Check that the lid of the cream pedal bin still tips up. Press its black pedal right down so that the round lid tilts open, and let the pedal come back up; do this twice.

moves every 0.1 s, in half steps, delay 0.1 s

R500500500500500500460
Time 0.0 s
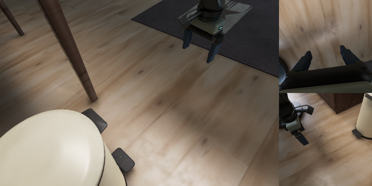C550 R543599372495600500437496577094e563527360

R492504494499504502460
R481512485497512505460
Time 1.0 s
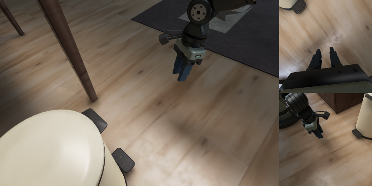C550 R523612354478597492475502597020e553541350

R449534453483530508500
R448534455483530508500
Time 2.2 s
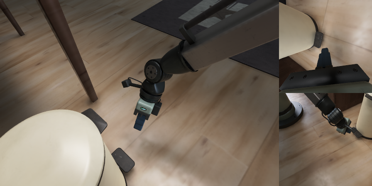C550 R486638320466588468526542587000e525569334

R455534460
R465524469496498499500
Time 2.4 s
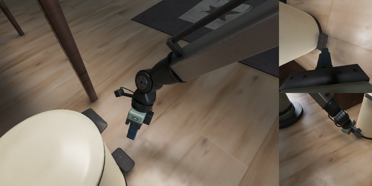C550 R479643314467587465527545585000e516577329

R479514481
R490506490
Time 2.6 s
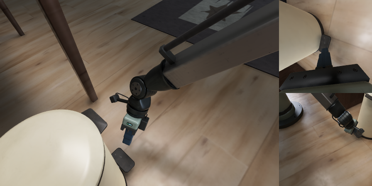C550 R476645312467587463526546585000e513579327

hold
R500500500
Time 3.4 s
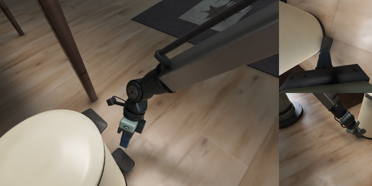C550 R473647310467587463526546585000e509581326

R471532490
R476536493502502501500
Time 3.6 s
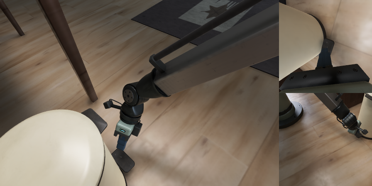C550 R469650309466587464526545585000e506585324

R485534497
R493532495
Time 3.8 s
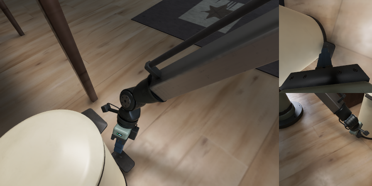C550 R467653309466587465527545585000e505587324

R499532497
R500534500
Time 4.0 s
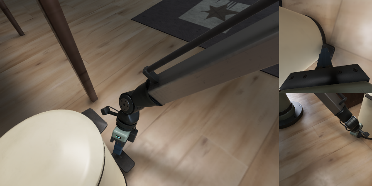C550 R466657308466587465527545585000e504590324

R500534500
R500544500502500501500
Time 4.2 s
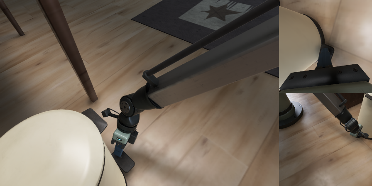C550 R466659308466587464527545585000e504593324

R500548500
R500544500
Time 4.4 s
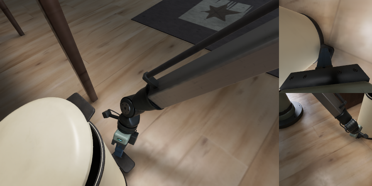C550 R467661308465587464527546585000e504595324

R500534500
hold
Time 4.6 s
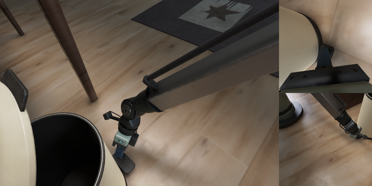C550 R466664308465587464527546585000e504598324

hold
hold
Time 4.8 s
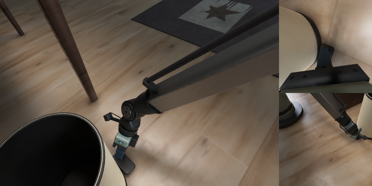C550 R466666308465587464527545585000e504599324

hold
hold
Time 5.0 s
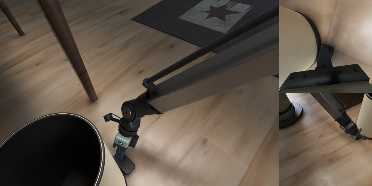C550 R466666308465587465527545585000e504599324

R501498503
R501488503
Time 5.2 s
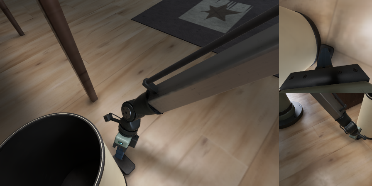C550 R466666308465587465527545585000e504599324

R502474501
R500462500
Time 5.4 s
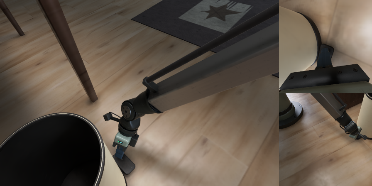C550 R466664308465587465527545585000e504598324

R498462499
R498468499
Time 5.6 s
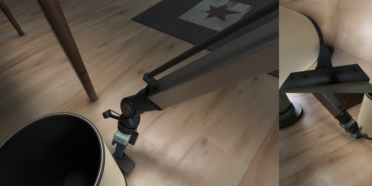C550 R466659308465587465527545585000e504592324

R500476500
R500484500
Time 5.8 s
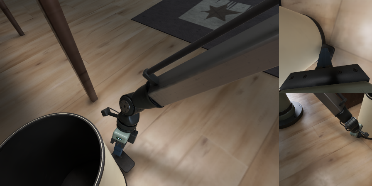C550 R466657308465587465527545585000e504591323

hold
R500498500
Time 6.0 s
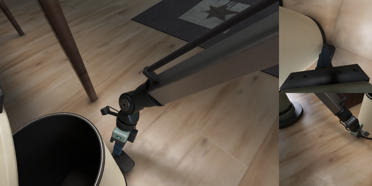C550 R466655308465587465527545585000e504589323

hold
hold
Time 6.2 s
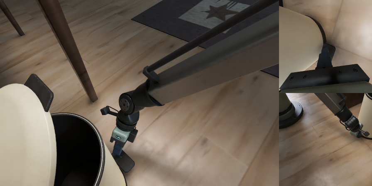C550 R466655308465587465527545585000e504589323

hold
hold
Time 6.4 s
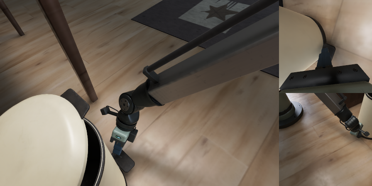C550 R466655308465587465527545585000e504589323

hold
hold
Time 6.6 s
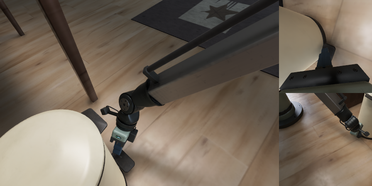C550 R466655308465587465527545585000e504589323

hold
R500506500
R500510500
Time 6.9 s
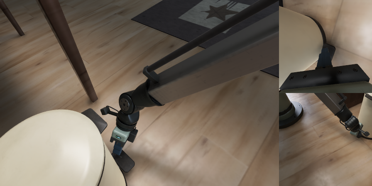C550 R466656308465587465527545585000e504589323

R500516500
R500522500
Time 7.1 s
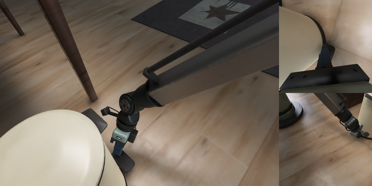C550 R466657308465587465527545585000e504591323

R500526500
R500530500
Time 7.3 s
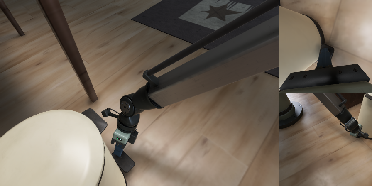C550 R466659308465587465527545585000e504592324

R500538500
R500544500
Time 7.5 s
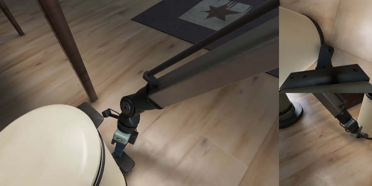C550 R466661308465587464527545585000e504594324

R500542500
R500538500
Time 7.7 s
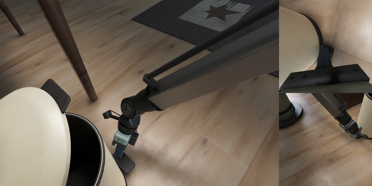C550 R466663308465587464527546585000e504597324

R500530500
hold
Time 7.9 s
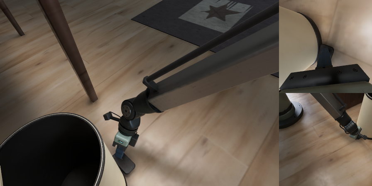C550 R466665308465587464527546585000e504599324

hold
hold
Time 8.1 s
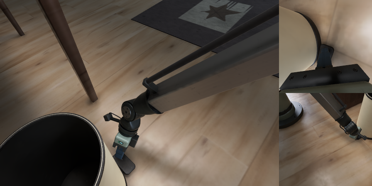C550 R466666308465587465527545585000e504599324

hold
R502496501
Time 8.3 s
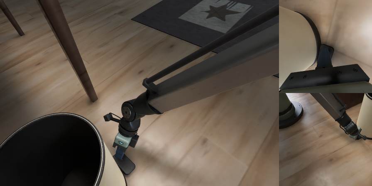C550 R466666308465587465527545585000e504599324

R502484501
R500468500
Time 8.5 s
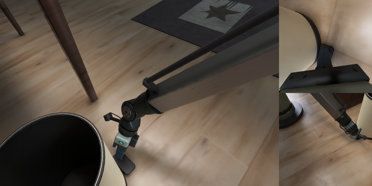C550 R467665308465587465527545585000e504598324

R500456500
R503450502
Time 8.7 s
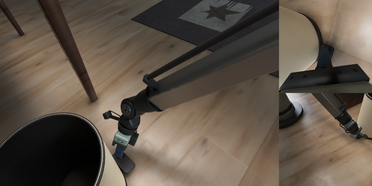C550 R467661308465587465527545585000e504596324

R507446507
R517440514
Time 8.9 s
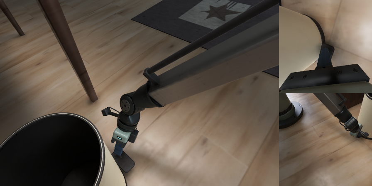C550 R467654309465587465527545585000e505588324

R525436520500500500540
R534432528500500500540
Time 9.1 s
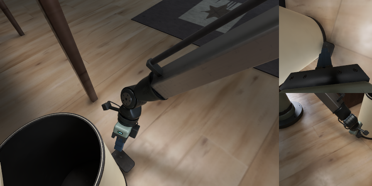C550 R470647311465587465527545585000e508581326

R541432535500500500540
R546432539500500500540
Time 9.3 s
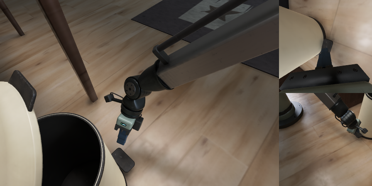C550 R473641314465587465527545585003e510577327

R547438537500500500540
R544448535500500500540
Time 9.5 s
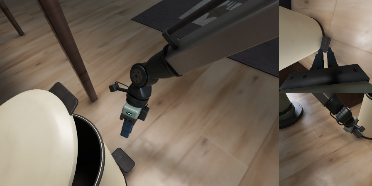C550 R480633319465587465527545585025e518567333

R537458530500500500540
R527468524500500500540
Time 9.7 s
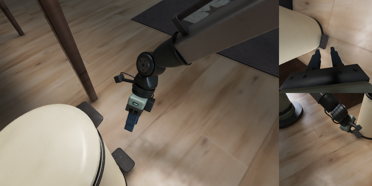C550 R484628323465587465527545585043e522562336

R520478516500500500540
R509490508500500500540
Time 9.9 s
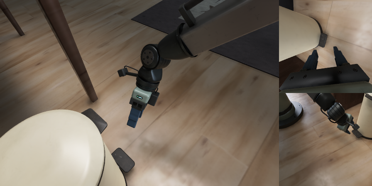C550 R486625324465587465527545585061e525559337

R502498504500500500532
R500500500
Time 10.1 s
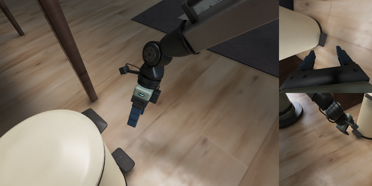C550 R487625325465587465527545585075e525559338

hold
hold
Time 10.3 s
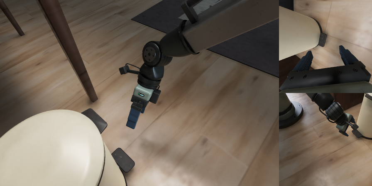C550 R487625325465587465527545585093e525559338

hold
hold
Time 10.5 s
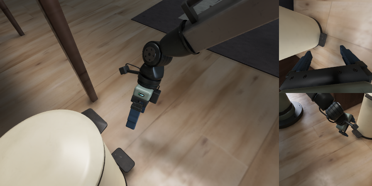C550 R487625325465587465527545585093e525559338

hold
hold
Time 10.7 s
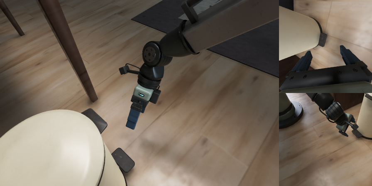C550 R487625325465587465527545585093e525559338

hold
hold
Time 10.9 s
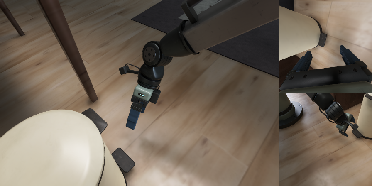C550 R487625325465587465527545585093e525559338

hold
hold
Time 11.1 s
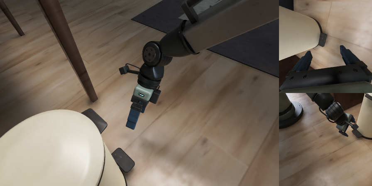C550 R487625325465587465527545585093e525559338

done
